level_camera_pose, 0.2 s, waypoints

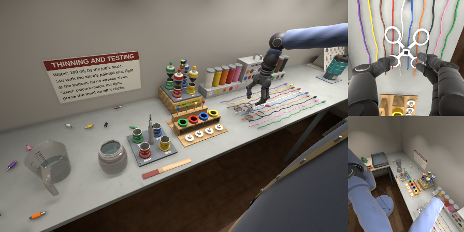R 557 590 933, 1 100 1, 47 0 -88, 54, tips 0 -39 177, 15 37 178, -15 38 178. Base. Camera 695, 4 63 77, 100 -7 0
R639647483501600501547500412054t500500500i500500500m500500500 B500500500

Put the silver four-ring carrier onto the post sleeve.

R640650483501600501547500412046t500506499i500492500m500494499
